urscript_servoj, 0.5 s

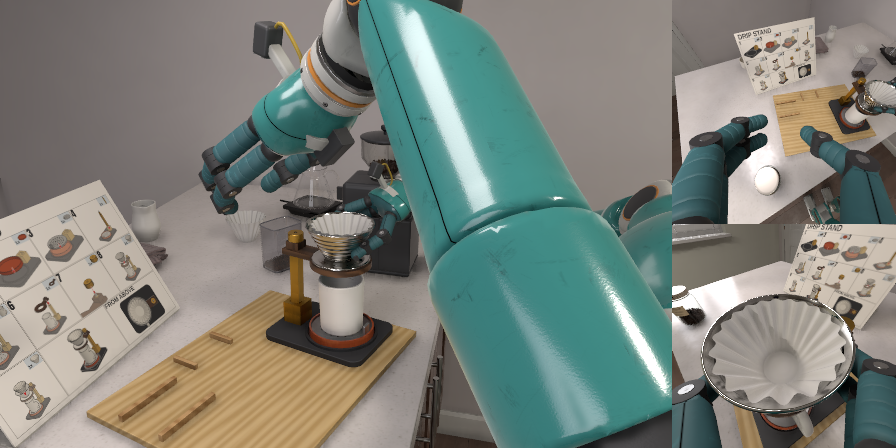R joints 47 49 -6 117 -103 72 -95, 512 -126 198, 50 71 -49, 83 -56 2, 72, tips 0 -49 145, 12 46 146, -12 35 146. L joints 115 101 -54 114 -72 81 -61, 422 283 424, 70 -25 -67, -35 -94 -2, 35, tips 0 27 145, 12 -26 147, -12 -26 146. Torso joints 477. Base. Camera 133 716 579, 40 -85 -35, -91 -42 -1
servoj([0.8234, 0.8486, -0.1134, 2.0447, -1.7936, 1.2538, -1.6632]) # right
rq_move(109) # right
set_thumb([0.000, -0.049, 0.145]) # right
set_index([0.012, 0.046, 0.146]) # right
set_middle([-0.012, 0.035, 0.146]) # right
servoj([2.0012, 1.7670, -0.9350, 1.9977, -1.2649, 1.4078, -1.0713]) # left
rq_move(183) # left
set_thumb([0.000, 0.027, 0.145]) # left
set_index([0.012, -0.026, 0.147]) # left
set_middle([-0.012, -0.026, 0.146]) # left
set_torso([0.477])
set_base([0.000, 0.000, 0.0000])

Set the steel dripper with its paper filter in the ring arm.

servoj([0.8159, 0.8479, -0.1169, 2.0453, -1.7966, 1.2469, -1.6674]) # right
rq_move(147) # right
set_thumb([0.000, -0.030, 0.144]) # right
set_index([0.012, 0.027, 0.144]) # right
set_middle([-0.012, 0.020, 0.143]) # right
servoj([2.0011, 1.7658, -0.9353, 1.9964, -1.2656, 1.4079, -1.0716]) # left
set_base([0.000, 0.000, -0.0001])
